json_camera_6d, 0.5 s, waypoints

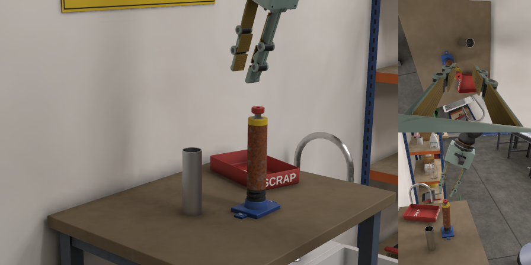R 108 -149 1499, -21 83 51, -53 -54 66, 46. Camera 577, 0 -97 -24
{"arm": {"position": [0.108, -0.149, 1.499], "rotation": [-0.823, 0.129, -0.553, -0.528, -0.535, 0.660], "gripper": 0.046}}

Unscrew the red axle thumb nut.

{"arm": {"position": [0.124, -0.148, 1.527], "rotation": [-0.988, -0.150, 0.044, 0.105, -0.433, 0.895], "gripper": 0.046}}
